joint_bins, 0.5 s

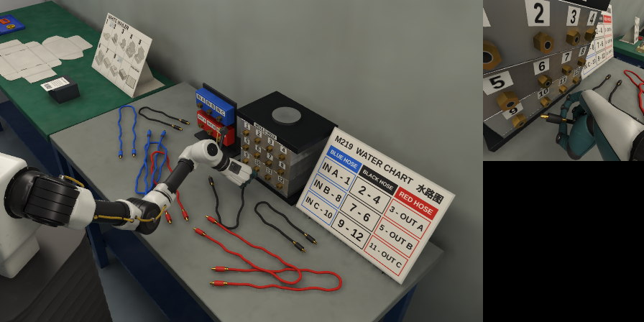R joints 39 11 61 -26 -73 99, 631 -437 896, 46 1 -89, -4 -100 -3, 0, tips 17 36 106, 23 56 108, 7 45 62, -10 43 56, -22 42 51. Torso joints 363. Base. Camera -550 -858 2010, 72 27 -64, 35 -94 1

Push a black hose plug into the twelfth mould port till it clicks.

118 144 132 116 100 183 0 128 128 128 128 128 128 128 128 128 128 128 128 128 128 128 128 128 128 128
